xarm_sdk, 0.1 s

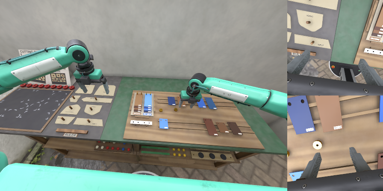R 579 -243 903, 0 0 -100, 0 -100 0, 64. L 509 285 1073, 0 0 -100, 0 -100 0, 110. Base. Camera 136 6 1449, 69 5 -72, 7 -100 0
right.set_servo_cartesian([579.0, -242.7, 903.2, 179.9, -0.3, 0.2])
right.set_gripper_position(497)
left.set_servo_cartesian([508.6, 285.2, 1073.2, 179.9, 0.1, 0.0])
left.set_gripper_position(850)
base.move(0.0, 0.0, 0.0)

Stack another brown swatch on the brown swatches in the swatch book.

right.set_servo_cartesian([556.6, -289.4, 901.0, 179.7, -0.1, 0.2])
left.set_servo_cartesian([508.7, 285.2, 1073.3, 180.0, 0.1, 0.0])
base.move(0.2, 0.2, 0.0)
